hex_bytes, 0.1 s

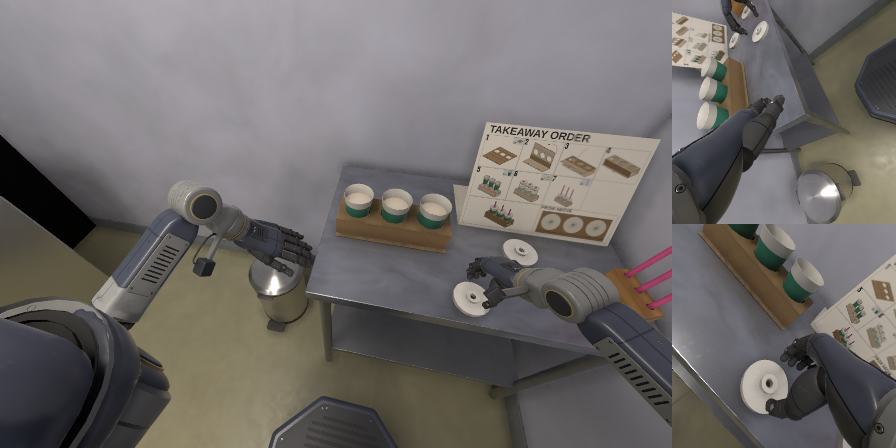R 343 588 290, 0 100 0, -9 0 100, 59, tips 15 10 125, 21 84 125, 4 84 125, -13 85 122, -28 86 110. L -166 546 340, -19 97 15, -98 -19 -5, 29, tips 56 -104 74, 27 -143 97, 5 -153 101, -18 -145 97, -40 -123 85. Base. Camera 647, 0 77 64, 100 0 0

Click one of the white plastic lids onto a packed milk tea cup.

800800800800800800602800800800800800800800800800800800800800800800800800800800800800B18800800800800800800800800800800800800800800800800800800
